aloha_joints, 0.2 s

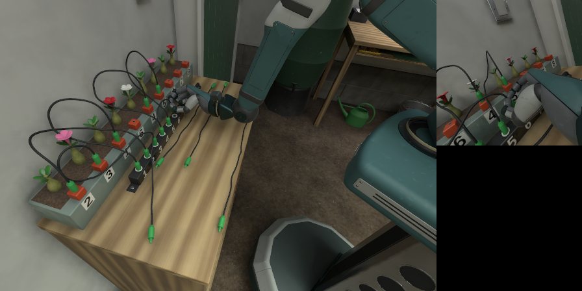R joints -27 55 112 -67 71, 618 327 926, 41 85 -33, 91 -38 14, 0, tips 18 38 107, 19 52 108, 6 45 63. Torso joints 657. Base. Camera 112 580 1335, 50 -47 -72, -64 -77 6
[-0.473, 0.964, 1.953, -1.164, 1.247, 0.00, 0.018, 0.038, 0.107, 0.019, 0.052, 0.108, 0.006, 0.045, 0.063, 0.657, 0.000, 0.000, 0.000]

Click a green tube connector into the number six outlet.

[-0.468, 0.985, 1.952, -1.197, 1.375, 0.00, 0.019, 0.046, 0.103, 0.021, 0.045, 0.104, 0.006, 0.045, 0.063, 0.657, 0.000, 0.000, 0.000]
